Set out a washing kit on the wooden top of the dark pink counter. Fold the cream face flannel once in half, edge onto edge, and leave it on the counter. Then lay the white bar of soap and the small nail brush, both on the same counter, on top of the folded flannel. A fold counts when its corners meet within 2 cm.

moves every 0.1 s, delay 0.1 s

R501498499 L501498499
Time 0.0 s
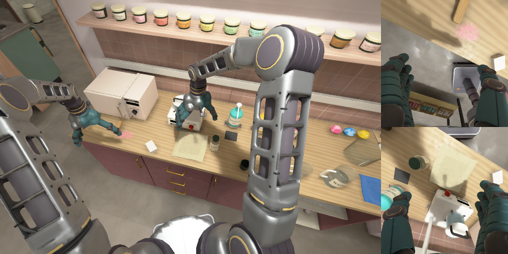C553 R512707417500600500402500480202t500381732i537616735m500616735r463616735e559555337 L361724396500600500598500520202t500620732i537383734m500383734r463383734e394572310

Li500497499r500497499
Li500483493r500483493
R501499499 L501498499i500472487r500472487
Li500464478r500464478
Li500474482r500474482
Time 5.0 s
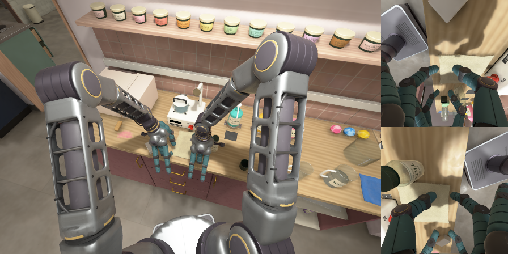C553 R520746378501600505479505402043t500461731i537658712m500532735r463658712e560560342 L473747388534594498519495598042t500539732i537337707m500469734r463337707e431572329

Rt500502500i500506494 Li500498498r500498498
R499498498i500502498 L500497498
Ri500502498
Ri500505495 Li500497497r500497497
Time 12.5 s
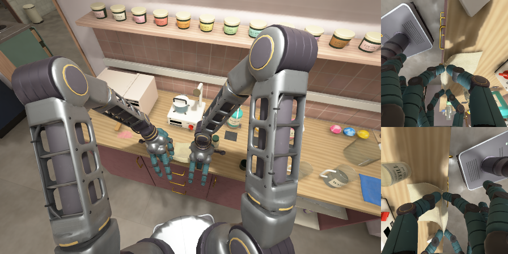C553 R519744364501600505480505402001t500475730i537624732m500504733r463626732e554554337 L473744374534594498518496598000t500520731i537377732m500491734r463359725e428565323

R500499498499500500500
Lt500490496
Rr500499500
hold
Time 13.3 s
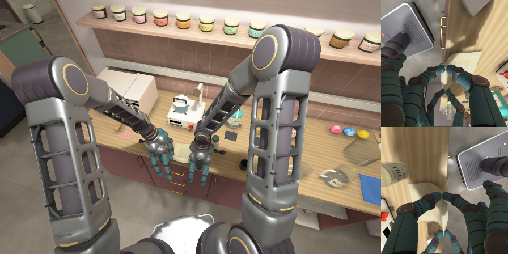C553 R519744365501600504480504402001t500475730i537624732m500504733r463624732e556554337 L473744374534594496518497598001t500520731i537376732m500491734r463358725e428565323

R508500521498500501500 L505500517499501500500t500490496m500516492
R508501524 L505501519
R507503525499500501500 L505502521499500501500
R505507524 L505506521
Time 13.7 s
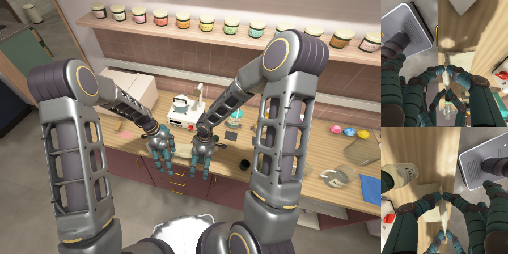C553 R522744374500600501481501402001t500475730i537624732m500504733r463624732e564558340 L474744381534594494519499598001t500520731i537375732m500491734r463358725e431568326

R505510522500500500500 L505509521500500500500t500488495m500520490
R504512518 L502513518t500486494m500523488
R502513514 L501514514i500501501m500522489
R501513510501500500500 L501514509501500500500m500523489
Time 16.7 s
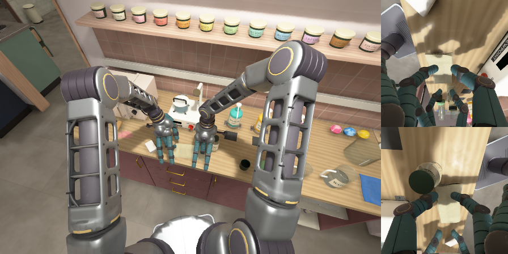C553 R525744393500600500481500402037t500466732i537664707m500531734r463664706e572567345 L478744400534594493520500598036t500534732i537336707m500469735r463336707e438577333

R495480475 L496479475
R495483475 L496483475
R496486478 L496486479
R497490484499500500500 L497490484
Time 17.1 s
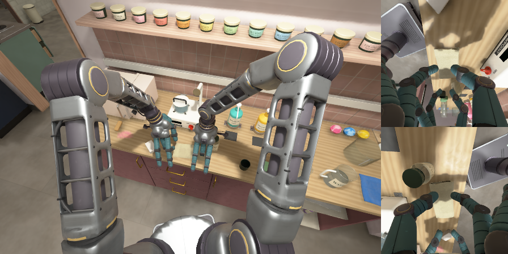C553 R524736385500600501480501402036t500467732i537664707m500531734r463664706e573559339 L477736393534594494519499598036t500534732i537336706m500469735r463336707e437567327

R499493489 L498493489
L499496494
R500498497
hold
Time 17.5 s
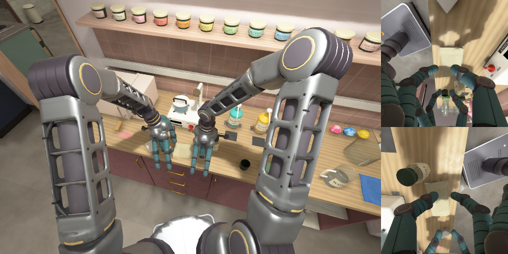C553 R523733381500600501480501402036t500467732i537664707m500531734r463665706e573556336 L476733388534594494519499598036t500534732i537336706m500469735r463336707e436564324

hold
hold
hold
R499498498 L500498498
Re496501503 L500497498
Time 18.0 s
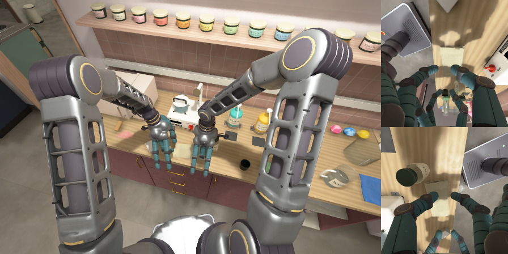C553 R523733381500600500480500402036t500467732i537664707m500531734r463664706e573556336 L476733388534594493520500598036t500534732i537336706m500469735r463336707e436564324

hold
L500498499
hold
R499498499
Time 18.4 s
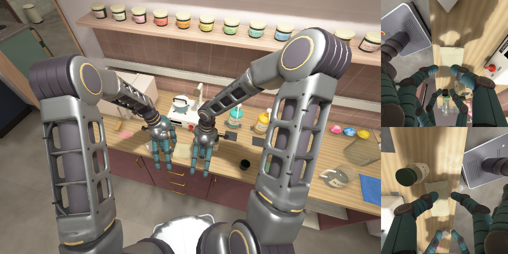C553 R523734380500600500480500402036t500467732i537664707m500531734r463664706e573556336 L476733388534594493520500598036t500534732i537336706m500469735r463336707e436564324

Lt500504502i500502502m500496502r500502502
Lt500524507i500513510m500476506r500513510
Lt500550508i500527519m500449507r500528519
Lt500573500i500538523m500443503r500537522
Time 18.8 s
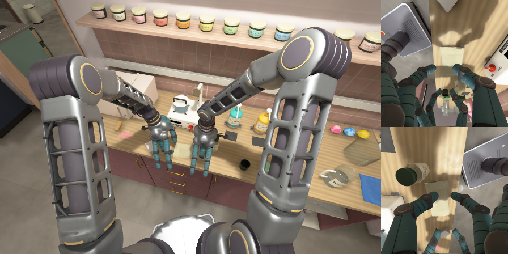C553 R523733380500600500480500402036t500467732i537664707m500531734r463664706e572556336 L476733388534594493520500598065t500547737i537344713m500453740r463345714e436564324

Lt500560494i500532517m500450496r500530516
Lt500539491i500521509m500463492r500520509
Lt500514496m500477494
Lt500506498m500488496
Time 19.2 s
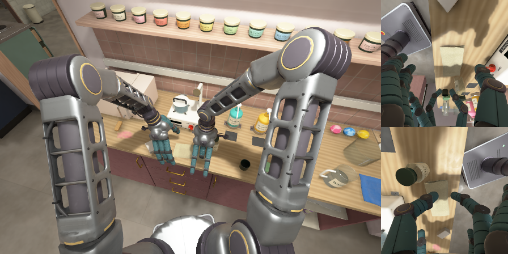C553 R523733380500600500480500402036t500467732i537664707m500531734r463664706e572556336 L476733388534594493520500598195t500614734i537381734m500390737r463381734e436564324

Lt500505499
hold
Rt500495502i500498502m500504502r500497502 Lt500503499
Rt500476507i500487510m500524506r500487510
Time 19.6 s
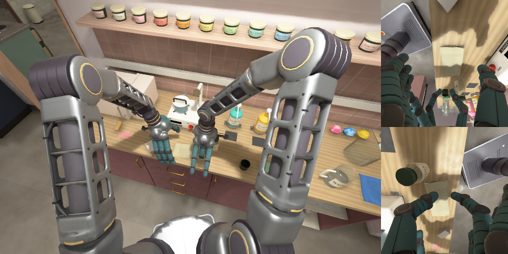C553 R523733380500600500480500402036t500467732i537664707m500531734r463664707e572556336 L476733388534594493520500598202t500619732i537383734m500383734r463383734e436564324

Rt500449508i500473519m500552507r500471519
Rt500427500i500467521m500557503r500468521
Rt500440495i500468517m500552496r500468517
Rt500461492i500478510m500538492r500479509
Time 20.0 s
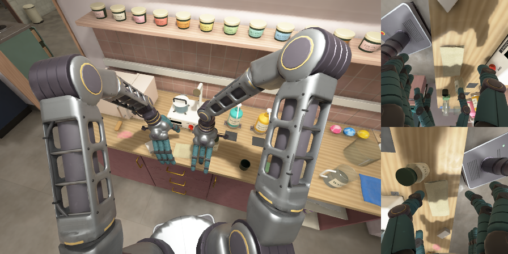C553 R523734380500600500480500402151t500408739i537634728m500587742r463633728e572556336 L476733388534594493520500598202t500620732i537383734m500383734r463383734e436564324

Rt500486496m500522494
Rt500492497
Rt500495498
hold
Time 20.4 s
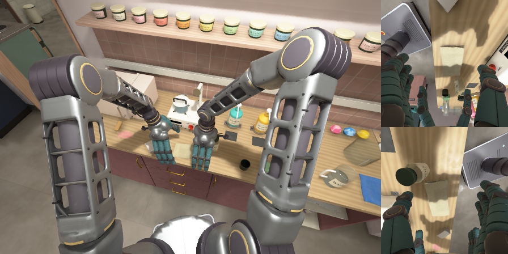C553 R523733380500600500480500402202t500384733i537617734m500616735r463617734e572556336 L476733388534594493520500598202t500620732i537383734m500383734r463383734e436564324

Rt500506499i500494500m500495500r500494500 L496498500500501501500t500494500i500507501m500506500r500506500
Rt500512499i500488500m500489499r500488500 L490498502500504501500t500489499i500512500m500512500r500512500
R498498499t500511499i500488500m500489499r500488500 L482498504501507502500t500489500i500512500m500512500r500512500
R495498499500501500500t500508500i500489500m500490500r500488500 L474499507501510504500t500491500i500511500m500511500r500511500
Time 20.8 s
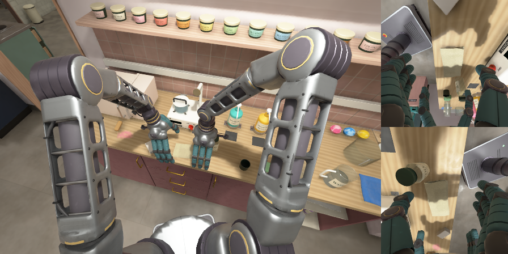C553 R523733381500600500480500402188t500391732i537607735m500607735r463607735e572556336 L473733388532594492523500597190t500611732i537393735m500393735r463393735e436564324

R491498500500502500500t500506500i500489500m500489500r500488500 L466499509502512505500t500493500i500512500m500512500r500512500e496509506
R489498500500503500500t500506500i500489500m500488500r500488500 L460499511502515506500t500494500i500512500m500511500r500511500e494510506
R486498501500503500500t500506500i500489500m500489500r500488500 L456499511503516506500t500493500i500511500m500511500r500511500
R482498502500504500500t500507500i500489500m500488500r500488500 L455498512503517506500t500492499i500512500m500512500r500512500
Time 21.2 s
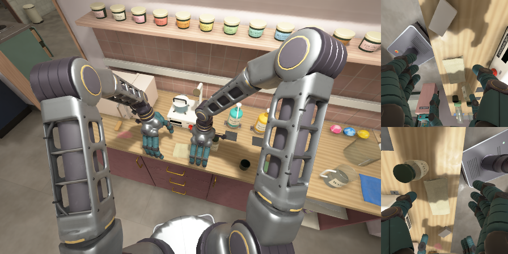C553 R520733381500600500477500403166t500399732i537593735m500593735r463592735e571556337 L459733392524596489541500591167t500602733i537408735m500407735r463407735e434566325

R479498503500505500500t500508500i500489500m500488500r500488500 L454498513504517507500t500492499i500512500m500512500r500512500
R476498503500506500500t500509499i500489500m500488500r500488500 L454499512504517507500t500491499i500512500m500512500r500512500
R474498502500507500500t500510499i500489500m500488500r500488500 L454499512505517506500t500490500i500512500m500512500r500512500
R470497503501507500500t500510500i500488500m500488500r500488500 L454499512505517506500t500490500i500512500m500512500r500512500
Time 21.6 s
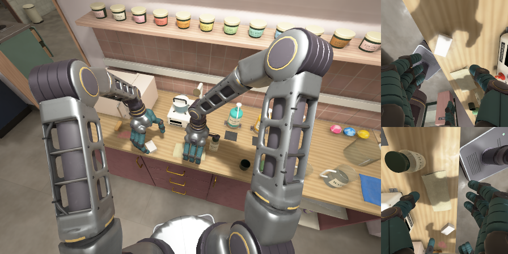C553 R511733382500600499470499405142t500408732i537579735m500578735r463576735e565557339 L440733397513598489562500578141t500592732i537423735m500422735r463422735e431568326

R467497504501508500500t500510500i500488500m500488500r500488500 L453498512506517506500t500489500i500512500m500512500r500512500
R464497504500509500500t500511500i500488500m500488500r500488500 L454498511506517506500t500489500i500512500m500512500r500512500
R461497505500509500500t500511500i500488500m500488500r500488500 L454498512506517505500t500488500i500512500m500512500r500512500
R458497506501510500500t500512500i500488500m500488500r500489500 L454499511506517504500t500488500i500512500m500512500r500512500e478506498
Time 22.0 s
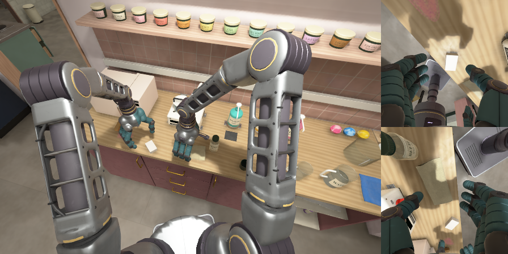C553 R498732384500600500458500409115t500420732i537564735m500563735r463561735e556559341 L421733403504600494580500560114t500580732i537438735m500437735r463437735e426569326

R456498506501511500500t500511500i500490500m500495500r500495500 L454499511507517504500t500489500i500512500m500512500r500512500e476506497
R453498507501511501500t500511500i500495500m500495500r500496500 L453499511507517504500t500488500i500512500m500512500r500512500e475506495
R452500509501511501500t500512500i500497500 L454498512507517504500t500488500i500511500m500511500r500512500
R452501510501511501500t500512500m500497500 L454498511507517503500t500488500i500505500m500505500r500505500
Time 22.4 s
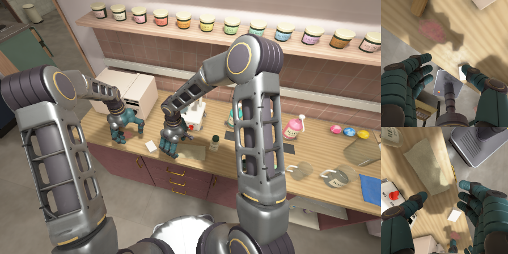C553 R479732387501600500444500417093t500433732i537554735m500555735r463554735e544562344 L402734408499600502593500538085t500566732i537453735m500452735r463452735e417571323

R452503512501511501500t500502500i500497500r500498500 L455498513508517502500t500488500i500504500m500504500r500504500
R453505512501511501500t500508499i500494499m500494499r500494499 L456500516508517501500t500488500r500502500
R454507514501511501500t500504500i500499500m500499500r500499500 L460500524507516500500t500488500
R455507514501511501500t500507499i500498500m500497500r500498500 L465502534507516499500t500498500i500502500m500503500r500503500
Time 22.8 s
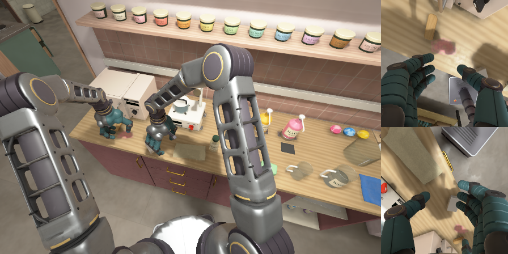C553 R460734391501600499431500427080t500442732i537550734m500550734r463550734e529569347 L384734414499599513599499513066t500552732i537458735m500457735r463457735e405574320

R457508514501511501500t500502500i500503500m500502500r500503500 L471504541506515499500t500492498i500506499m500506499r500506499
R462509513501510501500i500502500m500502500 L474506542506514499500t500496500i500499500m500500499r500500499
R468512510501508501500 L479509537506512499500t500492498i500502499m500502499r500502499
R476515508502506502500 L482512530506510499500t500499501i500497501m500497501r500497501
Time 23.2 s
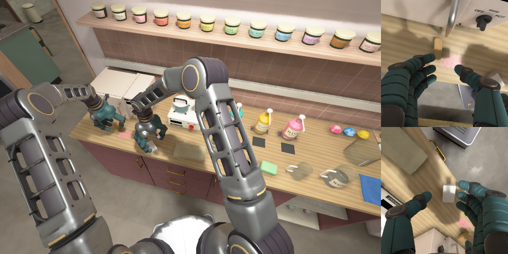C553 R442739397501600499421500439078t500445732i537552735m500552734r463552734e515579349 L372737430505598518600497491056t500545731i537460734m500460734r463460734e393589321

R484517504502504502500 L489516522505507499500m500498501r500498501
R492517502 L494518513504504500500
R498515501 L499517506i500499500
R501511499501500501500 L502513502502500501500
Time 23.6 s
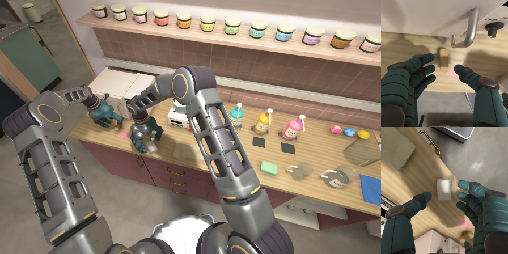C553 R436746399501600499418500443078t500445732i537552735m500552734r463552734e508587350 L366744439508597522598496481057t500545732i537458735m500459735r463459735e388604325

R502505499 L503507499
hold
hold
hold
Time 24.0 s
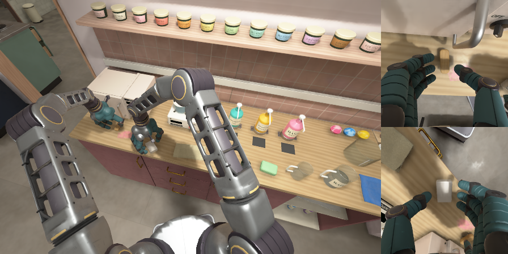C553 R436749399500600500418500443078t500445732i537552735m500552734r463552734e507588351 L366747439508597523598496481058t500545732i537458735m500459735r463459735e388606326

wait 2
L502498499
R503499500 L503497500
L503497500
hold
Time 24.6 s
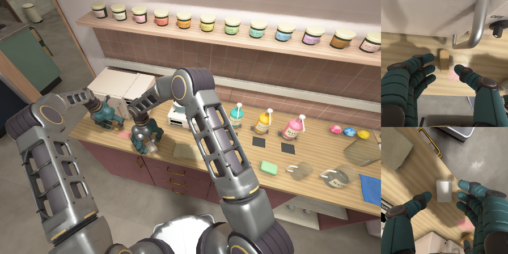C553 R436749399500600500418500443079t500445732i537552735m500552734r463552734e507588351 L367747439508597523598497482058t500545732i537458735m500459735r463459735e388606326

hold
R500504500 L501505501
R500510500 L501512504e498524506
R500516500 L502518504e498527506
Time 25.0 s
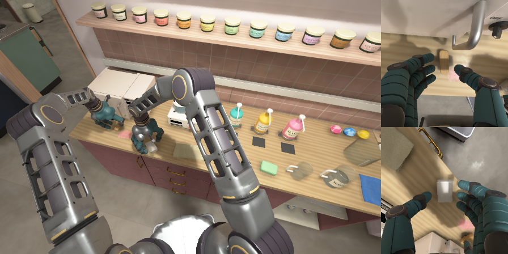C553 R436749399500600500418500443079t500445732i537552735m500552734r463552734e507589351 L367748440508597523598497482058t500545732i537458735m500459735r463459735e388607326

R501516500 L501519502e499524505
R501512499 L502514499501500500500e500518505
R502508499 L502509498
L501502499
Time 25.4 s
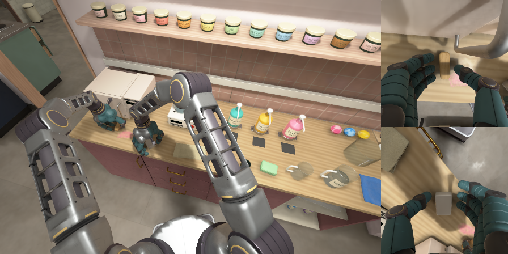C553 R436756399500600500418500443079t500445732i537552735m500552734r463552734e505593352 L367756441508597522598496481058t500545732i537458735m500459735r463459735e388614327

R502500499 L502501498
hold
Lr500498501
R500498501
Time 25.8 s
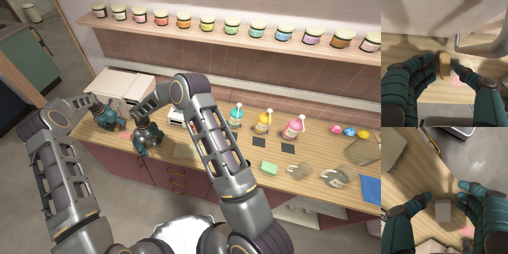C553 R436758399500600500418500443079t500445732i537552735m500552734r463552734e504594353 L367756441507597523598497482058t500545732i537458735m500459735r463459734e388614328

R498497505
R496497511
R493497517 Lr500497501
R490498522
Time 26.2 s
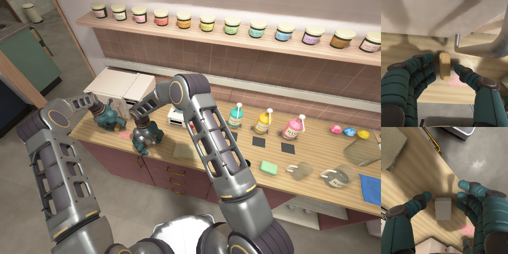C553 R434757402500600500418500443079t500445732i537552735m500552734r463552734e504596354 L367756441507597523598497482058t500545732i537458735m500459735r463459734e388614328

R488498522
R488499520
R491500514 Lr500496501
R495500509
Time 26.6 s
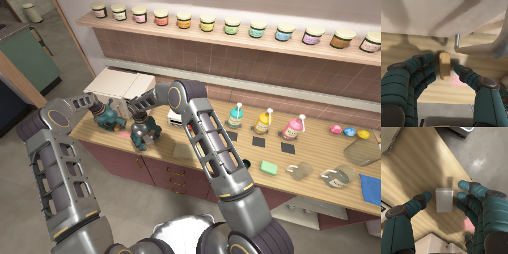C553 R430757410501600499418500443079t500445732i537552735m500552734r463552734e502604355 L367756441507597523598497482058t500545732i537458735m500459735r463459734e388614328

R499499504
R500498502
Lr500496502
Lr500496502
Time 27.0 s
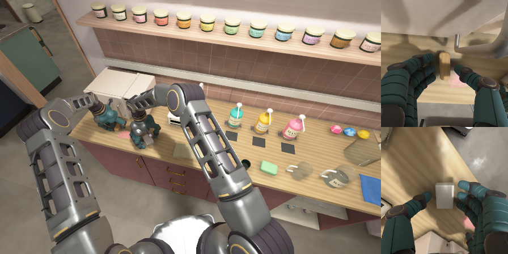C553 R428757413500600500418500443079t500445732i537552735m500552734r463552734e501606356 L367756441507597523598497482058t500545732i537458735m500459735r463459734e388614328

Rt500502500i500497500m500498500r500498500 Lt500497500i500504500m500503500r500500501
Rt500508500i500492500m500492500r500492500 Lt500491500i500509500m500509500r500507501
Rt500512500i500488500m500488500r500489500 Lt500488500i500513500m500512500r500512500
Rt500512500i500488500m500488500r500489500 Lt500487500i500513500m500512500r500512500
